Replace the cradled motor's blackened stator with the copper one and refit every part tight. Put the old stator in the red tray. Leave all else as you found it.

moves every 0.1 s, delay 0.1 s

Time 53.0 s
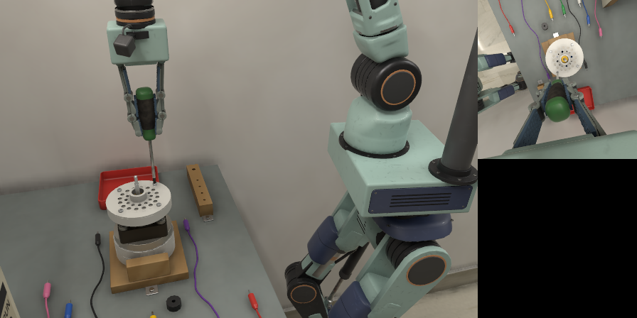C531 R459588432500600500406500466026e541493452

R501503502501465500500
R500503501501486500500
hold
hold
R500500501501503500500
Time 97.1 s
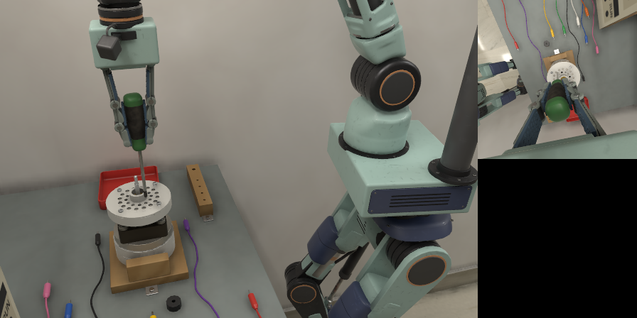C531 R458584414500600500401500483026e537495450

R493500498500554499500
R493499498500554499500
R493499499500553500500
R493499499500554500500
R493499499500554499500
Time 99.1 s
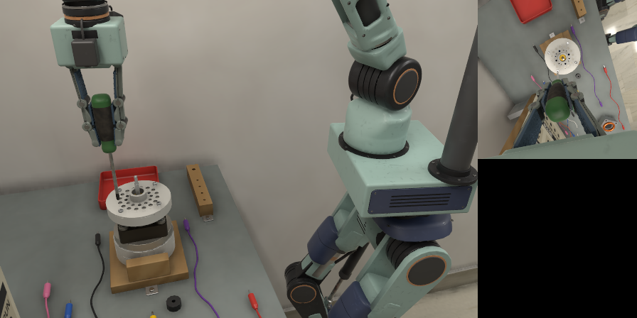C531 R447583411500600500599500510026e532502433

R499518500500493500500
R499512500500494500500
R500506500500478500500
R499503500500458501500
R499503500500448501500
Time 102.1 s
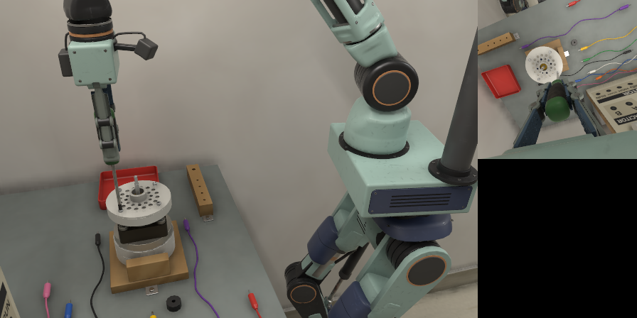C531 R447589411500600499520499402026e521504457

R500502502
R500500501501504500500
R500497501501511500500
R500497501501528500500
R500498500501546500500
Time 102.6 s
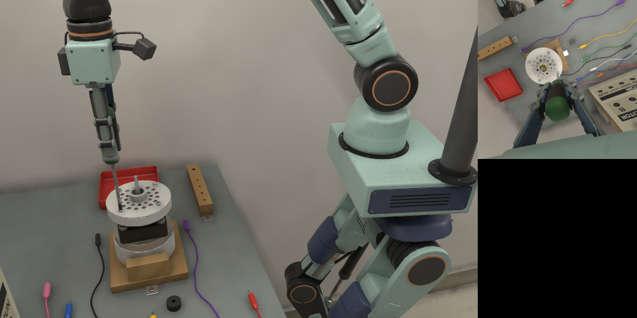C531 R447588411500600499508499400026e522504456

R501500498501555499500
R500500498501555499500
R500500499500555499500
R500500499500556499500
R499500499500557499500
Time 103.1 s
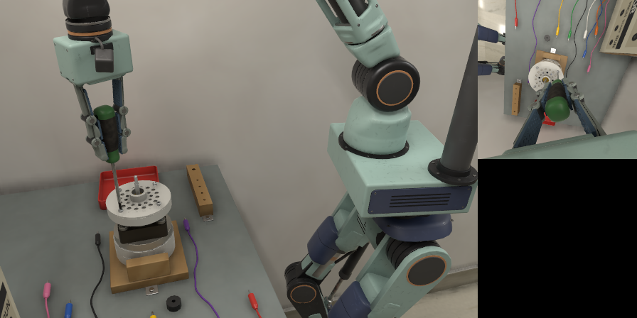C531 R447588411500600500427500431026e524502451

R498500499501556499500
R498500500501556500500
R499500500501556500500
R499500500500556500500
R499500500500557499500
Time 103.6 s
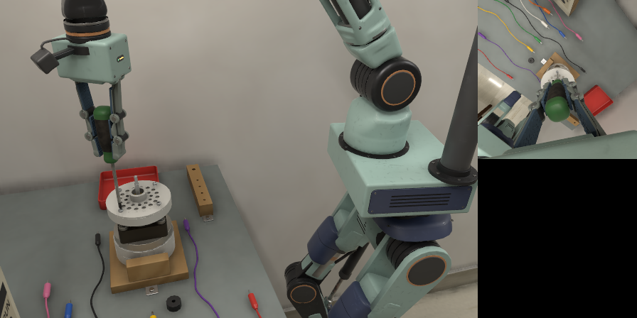C531 R447588410500600500408500539026e526502446

R499499501500557499500
R499500501501556500500
R500500501500555500500
R500500501500556500500
R500500501500556499500
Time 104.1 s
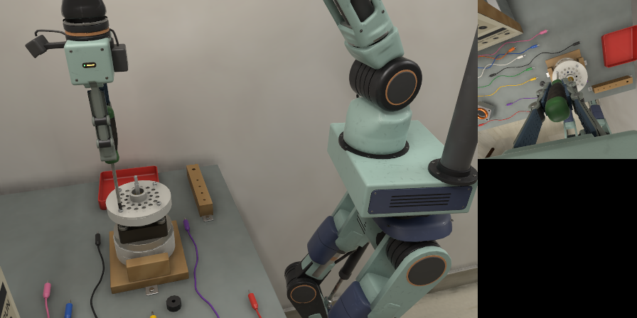C531 R446588411500600500488500599026e527502441

R500500501500555499500e504500488
R500500501501556500500
R500500501501556500500
R501500501500555500500
R501500501500553499500
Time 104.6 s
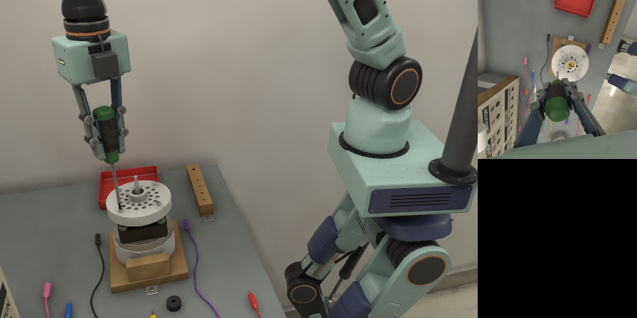C531 R446588411500600500580500560026e529502436

R501502501500541500500
R500505500500522500500
R499504500501490500500
R498503500501460500500
R499503500500446501500
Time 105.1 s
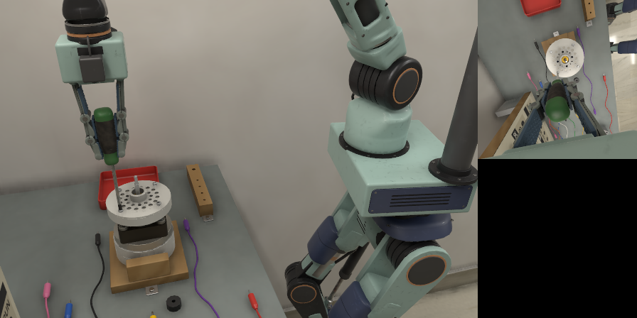C531 R447589411500600500597500524026e530502434

R499503501500443501500
R499503500500443501500
R499503500501442500500
R499503499501443501500
R500503500501443501500
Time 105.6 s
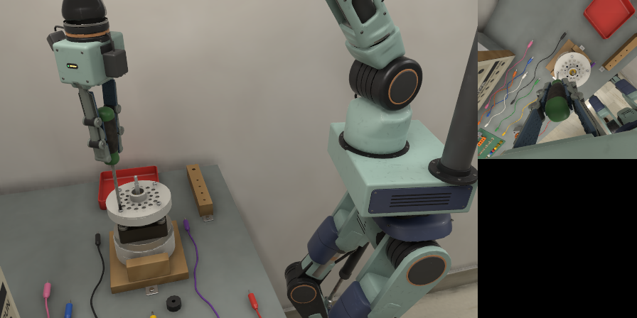C531 R446589411500600500520500598026e528502438

R500503500500443501500
R500503500500442500500
R500503500501442500500
R501503500501442501500
R501503501500442501500
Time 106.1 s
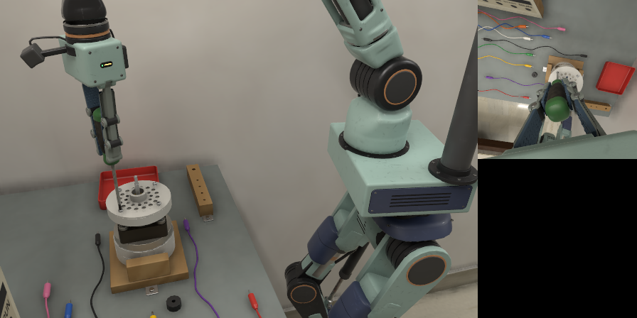C531 R447589410500600500426500567026e526502443

R501503501500442500500
R500503501501443500500
R501503501501442501500
R501503502500442501500
R501503503500443500500
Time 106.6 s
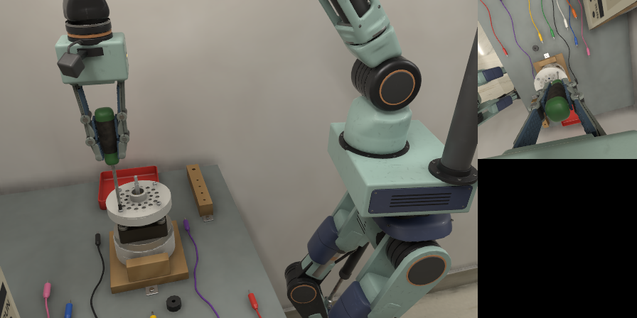C531 R447589410500600500405500469026e525502448

R500503502501443500500
R500503502501442501500
R500503503501443501500
R500503503500447500500
R499503503501466500500
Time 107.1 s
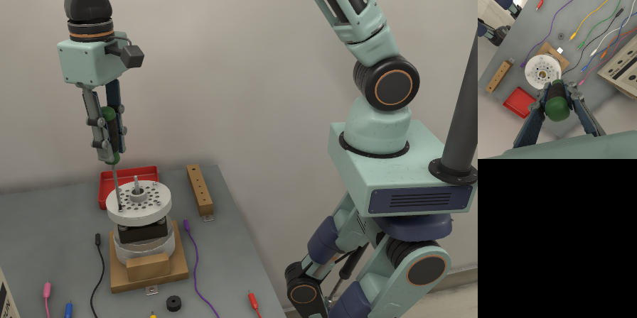C531 R448589410500600499479499402026e523503454

R500503502501486500500
hold
hold
R499500501501503499500
R499497501501510499500
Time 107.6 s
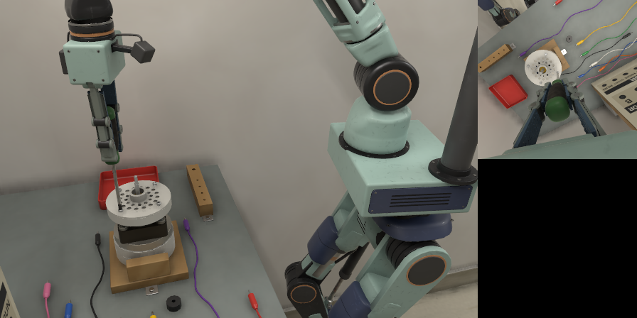C531 R448589411500600499499499400026e522503455

R500497501501528500500
R500498500501546500500
R500500498501554500500
R499500498501555499500
R499500499500556500500
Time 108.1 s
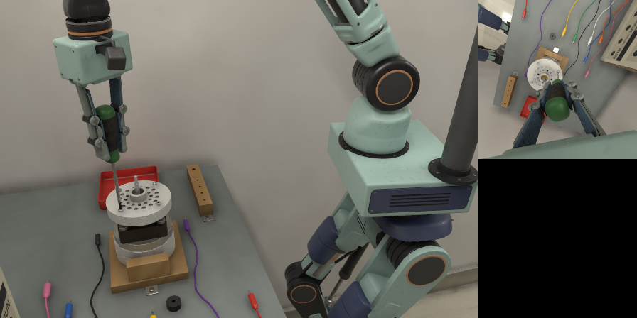C531 R447588411500600500434500425026e524502452

R499500500500557500500
R499499500500556500500
R499500499501556500500
R499500499501556499500
R499500500500556500500
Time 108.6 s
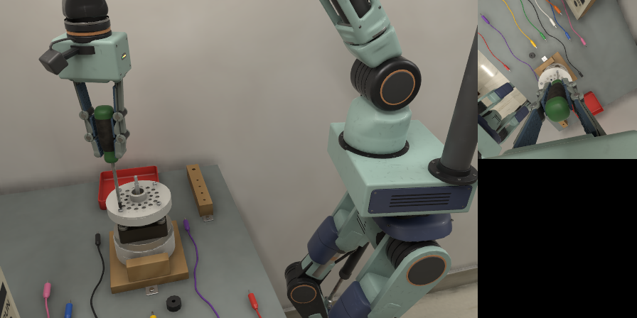C531 R447588410500600500402500520026e525502447

R498500500500556500500
R499500501500556500500
R499500501500555500500
R499500501500556500500
R499500501500556499500
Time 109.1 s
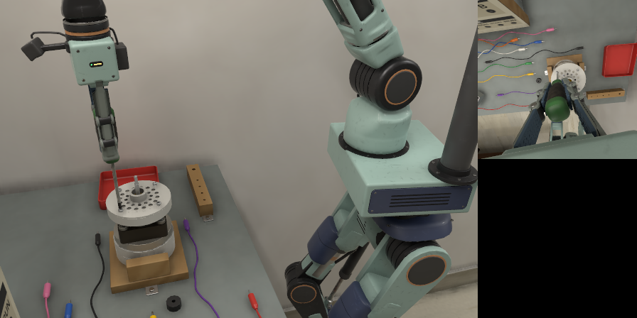C531 R446588411500600500459500591026e527502442

R500500501500556499500
R500500501500556500500
R501500501501555500500
R501500501501555499500
R501500501500557499500
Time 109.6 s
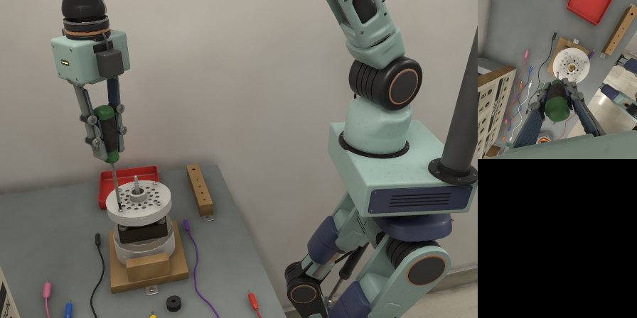C531 R446588411500600500566500575026e529502438

R501500501500557500500e505501488
R501500501500553500500
R501503500500540500500
R500505500500523500500
R499504501501490500500
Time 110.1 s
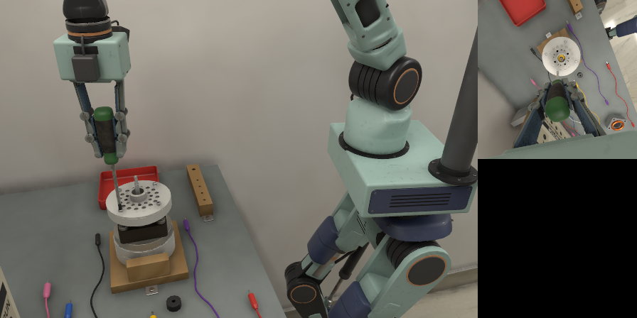C531 R447588411500600500600500496026e531502433

R498503500501460501500
R498503500501445501500
R498503500500443501500
R499503500500442501500
R499503500500443501500
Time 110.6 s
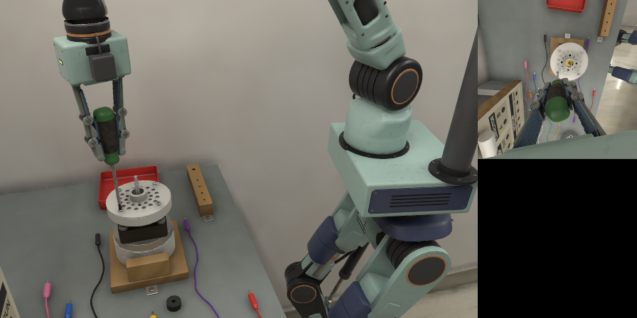C531 R446588411500600500575500567026e529502436

R499503500500443501500
R499503500501443500500
R499503500501442500500
R500503500501442501500
R500503500500442501500
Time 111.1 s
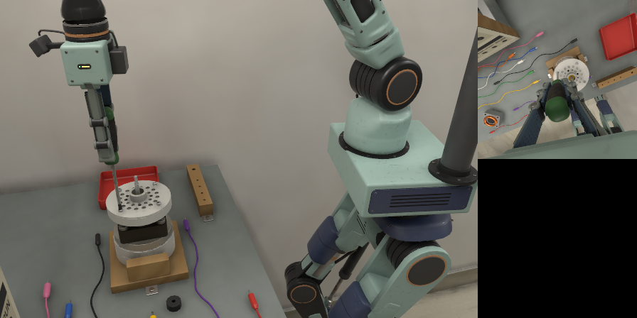C531 R446588410500600500481500598026e527502440

R500503500500442501500
R500503500501442500500
R501503501501442501500
R501503501500443501500
R501503502500442500500
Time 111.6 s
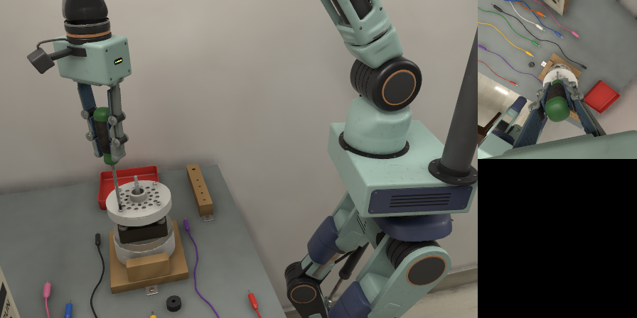C531 R447588410500600500405500532026e526502445

R500503501501443500500
R501503502501442501500
R501503502501442501500
R500503503501443500500
R500503503501443500500
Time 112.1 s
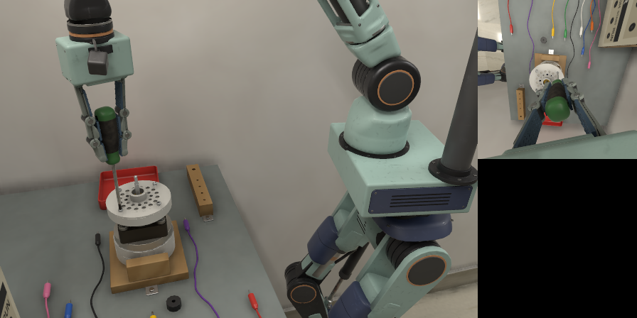C531 R448588410500600500426499433026e524502450

R500503503500447500500
R500503503501466500500
R500503502501486500500
hold
hold
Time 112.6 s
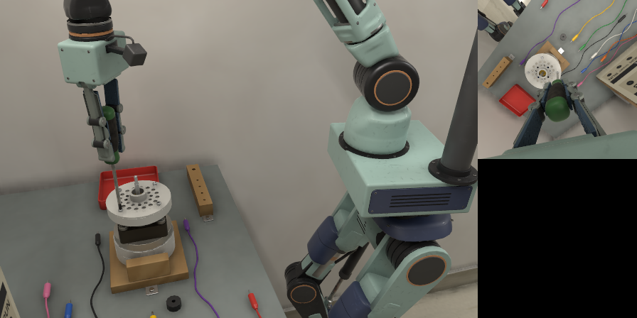C531 R448588411500600499477499403026e523503454

R499500501501503500500
R499497501501510500500
R499497500501528500500
R500498500501545500500
R500499499501554499500
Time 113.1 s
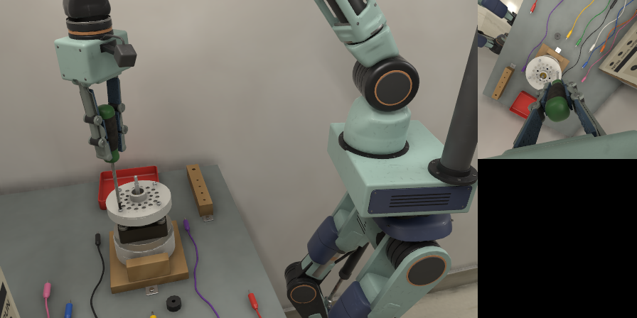C531 R447588411500600499450499414026e523503453

R499500499501556499500
R499500499501556500500
R499500499500556500500
R499500500500556500500
R498500500500556499500
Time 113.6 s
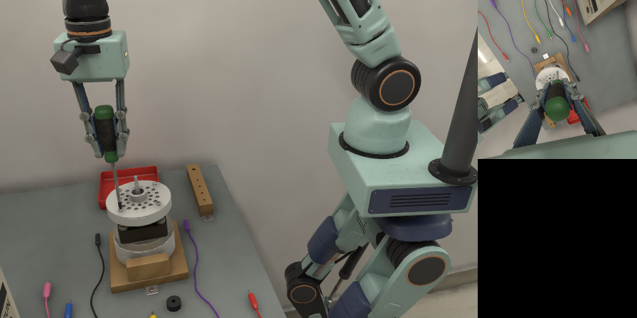C531 R447588410500600500401500489026e525502448

R498500500501556499500
R499500500501557500500
R500500501500557500500
R500500501500556500500
R499500501500555500500
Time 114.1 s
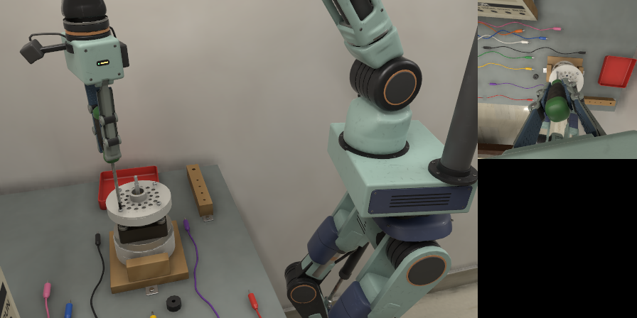C531 R446588411500600500450500587026e527502443

R499500501500556499500
R499500501500556500500
R500500501501555500500
R501500501501556500500
R501500501500557500500
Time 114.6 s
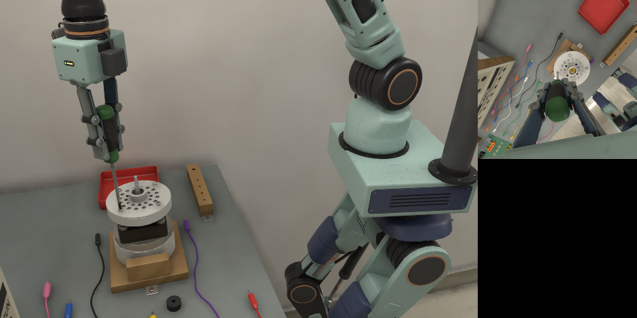C531 R446588411500600500540500592026e528502439

R500500501500556500500
R500500501500556499500
R501500501500556499500
R501500500501553500500e505501487
R501503500501541500500
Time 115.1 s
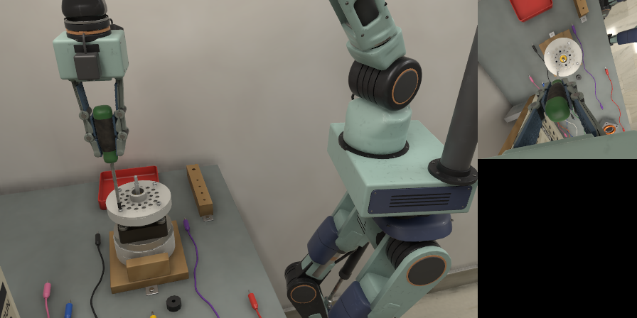C531 R447588412500600500600500500026e530502434

R501505500501522500500
R499505501501490500500
R499503501500460501500
R498503501500446501500
R498503501501443501500
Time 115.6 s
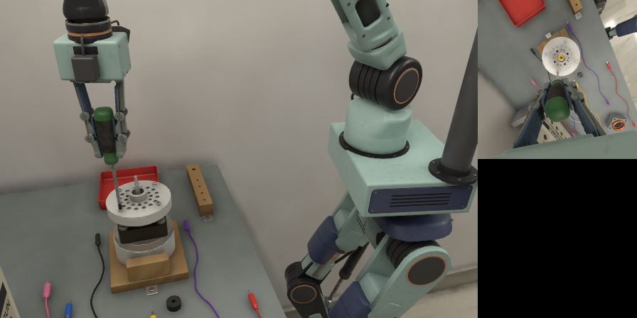C531 R447588411500600500600500509026e531502433

R498503500501442501500
R498503500501443501500
R498503500500443500500
R499503500501443500500
R499503500501442501500
